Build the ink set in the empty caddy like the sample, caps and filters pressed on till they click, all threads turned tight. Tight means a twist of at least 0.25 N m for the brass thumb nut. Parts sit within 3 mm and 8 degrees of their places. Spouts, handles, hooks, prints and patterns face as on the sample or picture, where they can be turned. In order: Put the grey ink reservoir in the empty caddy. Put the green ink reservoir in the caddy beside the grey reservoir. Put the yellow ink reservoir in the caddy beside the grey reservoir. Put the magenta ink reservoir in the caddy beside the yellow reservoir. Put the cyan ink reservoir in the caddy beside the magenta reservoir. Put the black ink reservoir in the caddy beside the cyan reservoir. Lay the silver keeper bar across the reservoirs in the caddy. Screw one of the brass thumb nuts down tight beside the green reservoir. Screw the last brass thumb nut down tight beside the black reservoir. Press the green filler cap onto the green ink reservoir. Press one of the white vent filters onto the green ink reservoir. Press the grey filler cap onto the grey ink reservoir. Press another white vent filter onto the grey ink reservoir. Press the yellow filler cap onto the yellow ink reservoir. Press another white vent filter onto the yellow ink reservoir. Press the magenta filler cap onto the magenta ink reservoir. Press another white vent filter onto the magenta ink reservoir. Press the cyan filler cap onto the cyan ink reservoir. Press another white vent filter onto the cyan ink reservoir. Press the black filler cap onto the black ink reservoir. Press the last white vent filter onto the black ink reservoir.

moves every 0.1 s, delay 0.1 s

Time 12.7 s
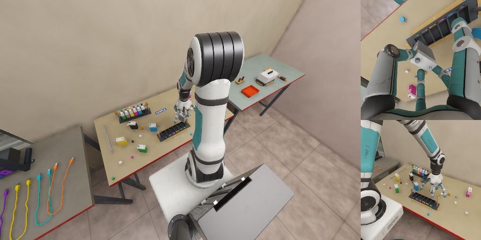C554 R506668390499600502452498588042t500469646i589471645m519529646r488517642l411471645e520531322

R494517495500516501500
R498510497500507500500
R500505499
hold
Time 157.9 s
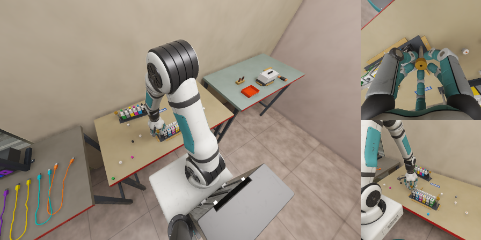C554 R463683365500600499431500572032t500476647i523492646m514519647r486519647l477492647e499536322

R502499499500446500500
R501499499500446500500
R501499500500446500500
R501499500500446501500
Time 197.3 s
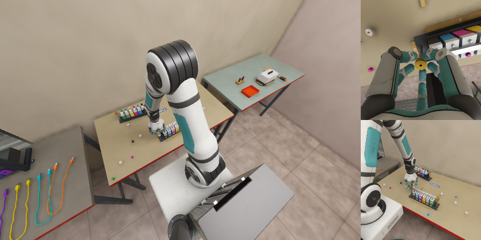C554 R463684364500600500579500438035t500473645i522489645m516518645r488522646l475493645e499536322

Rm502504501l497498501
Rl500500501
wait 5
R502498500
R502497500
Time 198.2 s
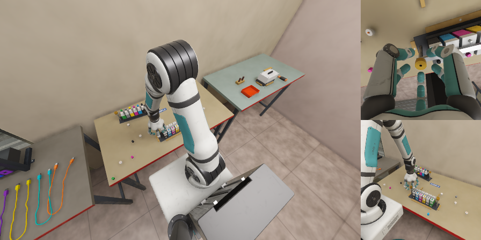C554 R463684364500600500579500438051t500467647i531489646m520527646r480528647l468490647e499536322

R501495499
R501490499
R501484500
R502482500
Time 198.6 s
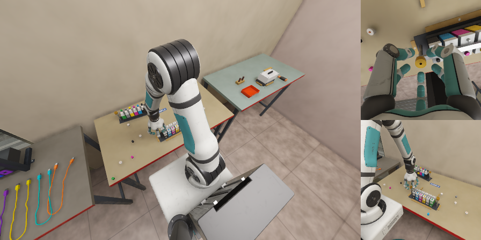C554 R463682364500600500579500438051t500467647i531489646m520527646r480528647l468490647e500535320

R501483500
R501488499
R501492500
hold
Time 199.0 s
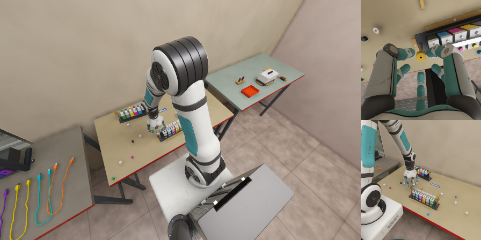C554 R463675364500600500579500438051t500466647i531489646m520527646r480528647l468490647e504532316

hold
hold
Rt500497501i505499502m501503501r499502501l496498501
Rt500484504i519494505m509513504r491513504l483494504
Rt500466505i546486502m521530505r479529505l454485502
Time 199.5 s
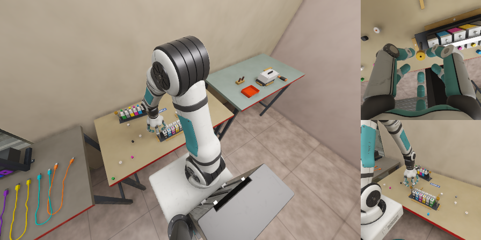C554 R463674364500600500579500438052t500466647i532489647m520527647r480528647l468490647e504532316

Rt500456501i567478488m528538500r472538500l436479490
Rt500462496m524532496r476532496l444482484
Rt500476495m515520495r485520495
Rt500487497i513496491
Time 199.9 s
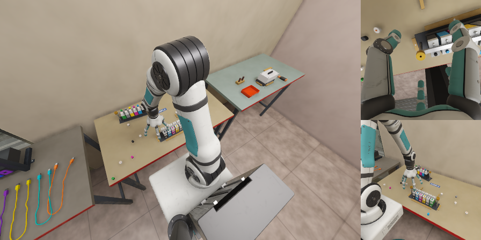C554 R463674364500600500579500438141t500421650i594469643m546563650r454564650l408470644e504532316

Ri511497491l488496491
Rt500499499i510497492r499501499
R501499499t500510500m498498500r502497500
R499499497t500513500m496495500r504494500
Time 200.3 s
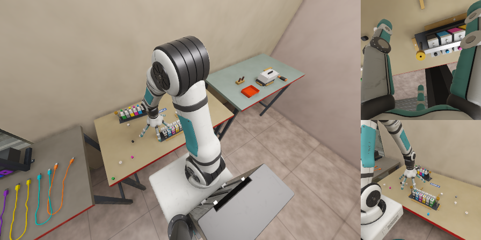C554 R463674364500600500579500438158t500409647i610464632m553572647r447573647l390464632e504532316

R495499492500498500500t500512500m494492500r506492500
R489500485500495500500t500508499m494492499r506492499
R480501477500487500500t500506499m494492499r506492499
R472503468500476500500m494492499r506492499
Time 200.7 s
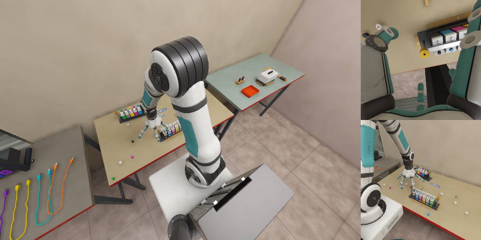C554 R460675361500600500581500441140t500424647i613463629m547564647r454564647l388463629e503532315

R469504464500467501500t500504500m494492500r506492500
R470505465500461501500t500505500m494492500r506492500
R472506468499458500500t500507500m494491500r507491500
R474507470499457500500t500508500m493491500r507491500
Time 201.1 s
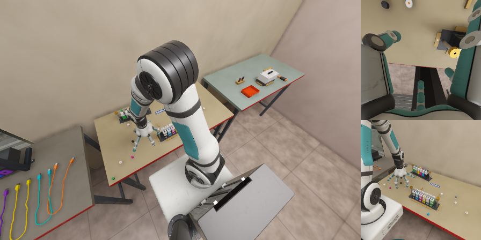C554 R447676347500600501598500483120t500430646i613463629m539554647r461554647l387463629e497532310

R476506472499457501500t500508500m493490500r507490500
R477506473499456501500t500508500m493490500r507490500
R478506474500456501500t500508500m493490500r507490500
R478507475500456501500t500508500m493490500r507490500
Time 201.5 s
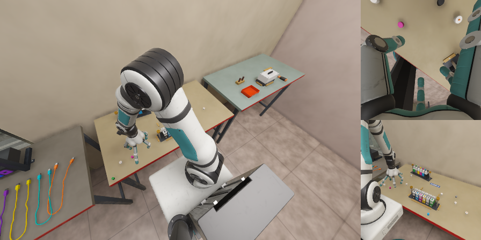C554 R436680334501600500589500546095t500439646i613463629m531543647r469543647l387463629e490535307

R479507476499456500500t500508500m493491500r507490500
R479507476499456500500t500509500m493491500r507490500
R479507476500455501500t500510500m493491500r507491500
R479507476500455501500t500511500m493490500r506491500
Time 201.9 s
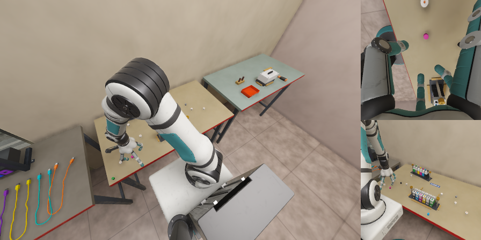C554 R427683324501600500541500591070t500450646i613463629m523532647r477531647l387463629e483538304

R480507476499456500500t500511500m497496500r503496500
R480508476499456500500t500511500m497496500r503496500
R479508476500455501500t500511500
R479508475500455501500t500501500m498497499r502497499
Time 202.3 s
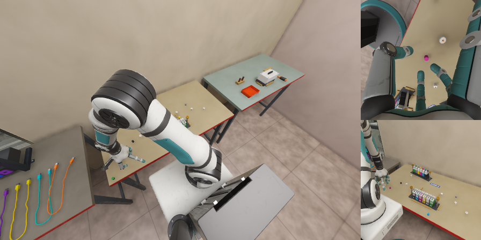C554 R417687313501600500475500597049t500463646i613463629m518525647r482524647l387463629e476542300

R478509474500456500500t500506498i498501502m495493497r505494497l503501503
R477510474499457500500t500502500i499500500m500499500r500501500l499500500
R476511473499458500500t500504501m501501501r499502501
R475511472500461501500t500499501i501500499m501502501r499501501l499500499
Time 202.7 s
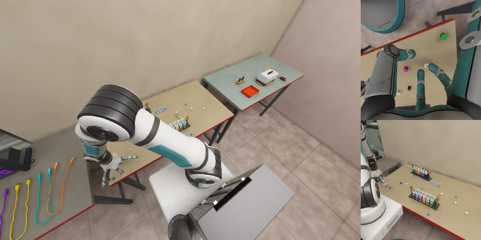C554 R406692301501600500416501554037t500470646i611464630m515520646r485521646l387463629e466549294

R478510474500470501500t500506498i498501502m497496498r503495498l502501502
R484508480500482500500t500501500i501500500m501501500r499500500l499499498
R491505488500492500500
R496502494499497501500m502503501r498503501
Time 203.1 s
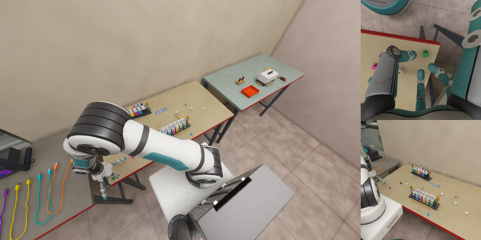C554 R397696291501600501402501519035t500473646i612464630m515520646r485520646l390464632e461554289

R498500498
hold
Rl496499496
hold
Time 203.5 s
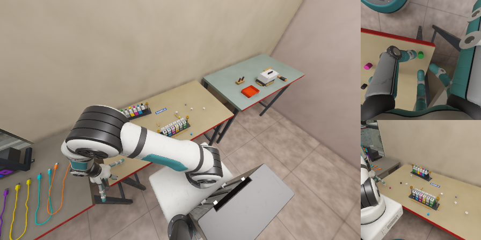C554 R396697290500600500402500518039t500472647i613463629m516522646r484522646l391464632e461555289

hold
R502500500t500504500m498498500r502498500l496499497
R502503500t500505500m497497500r502497500
R501508500t500505500m497496500r502497500
R501513500t500505500m498496500r502496500
R501515500t500505500m498496500r503496500
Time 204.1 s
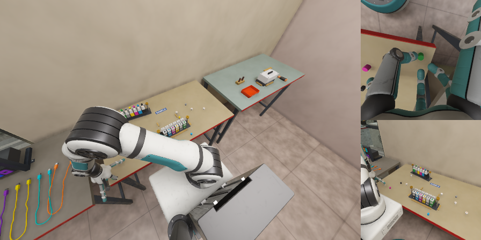C554 R396700290500600500402500518030t500478647i613463629m513519646r486519646l388463629e459557289

R501514500t500505500m497496500
R502510500t500505500m497496500r503496500
R501505500t500505500m497496500r503496500
Rt500505500m497496500r503496500
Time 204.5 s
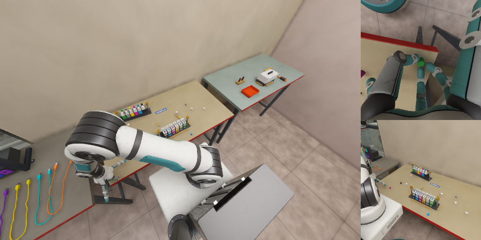C554 R396705290500600500402500518020t500483647i613463629m511515647r489515647l387463629e457560289

Rt500505500m497496500r503496500
Rt500505500m497496500r503496500
R502499499t500501499m499499499r501499499
Rt500507495i499500501m496495496r504495496l502501502
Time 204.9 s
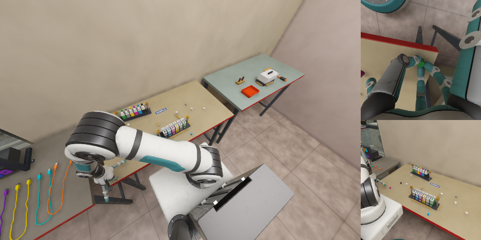C554 R396705290500600500402500518013t500487648i613463629m509512648r491512648l387463629e456560289

Rt500513491i496501504m493490492r507490492l506502505
R501499500t500517489i493502506m491487491r509488491
R501497500i493502506l506502505
R502494501i494502505l506502505
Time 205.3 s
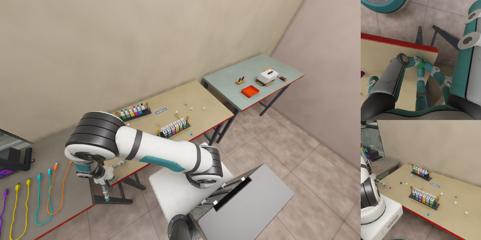C554 R396705290500600500402500518010t500488646i607465634m508511646r492511646l393465634e457560289

R504488502501499500500i494502505m491489492l506502505
R508481506501498500500i494502505l506502504
R520477516500494500500l506502504
R533477527500490500500l506502504
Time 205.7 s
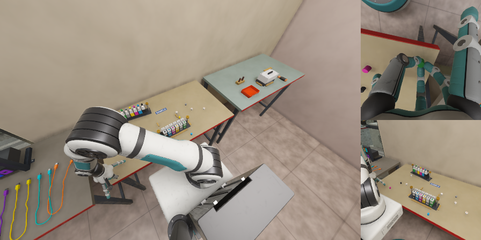C554 R399700292500600501401500515010t500489646i601467639m508511646r492511646l399467639e459556290

R541479533500488500500l507502504
R543482535500487500500
R544485536500487500500
R544486536500487499500l504501502
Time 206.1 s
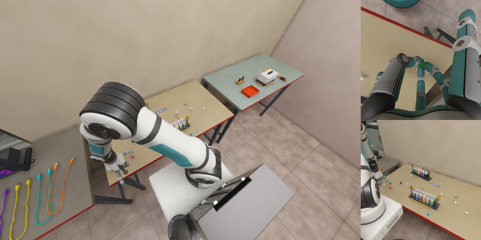C554 R415691306499600500400499497010t500489646i600467640m508511646r492511646l406469643e470545296

R544487537500487499500
R545487537501487500500t500515491l504501502
R545488537501487500500
R545489537501487499500
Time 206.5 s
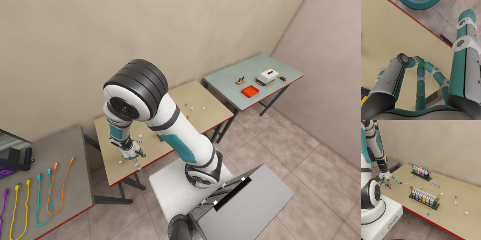C554 R436686325499600500403499475010t500489646i600467640m508511646r492511646l410470645e486536305

R545490537501487499500
R545490537500487499500
R545490537500488500500
R545491538501488500500
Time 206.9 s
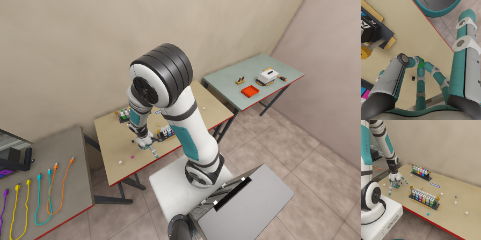C554 R453682339500600499409499459010t500489646i600467640m508511646r492511646l411471645e495533309

R545492538501488499500
R545493538501488499500
R545493538501488499500
R546493538501488499500
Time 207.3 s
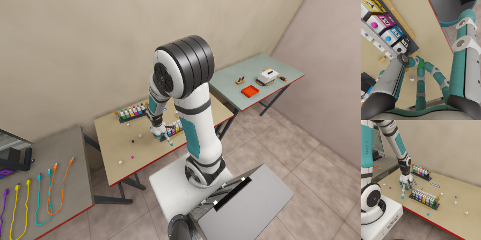C554 R474679357499600500419499442010t500489646i600467640m508511646r492511646l411471645e508530314

R546494539501489499500
R546496539501490500500
R545497539500490500500
R545498538500491499500
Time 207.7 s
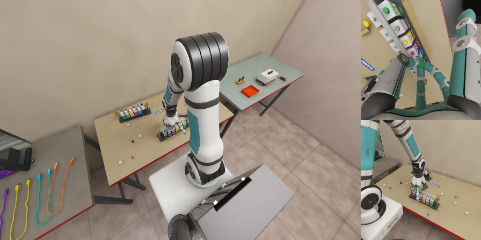C554 R490677371499600500428499431010t500489646i600467640m508511646r492511646l411471645e513530318

R541500535501493499500
R535502530501495499500
R526502522501497499500
R517502514500498499500
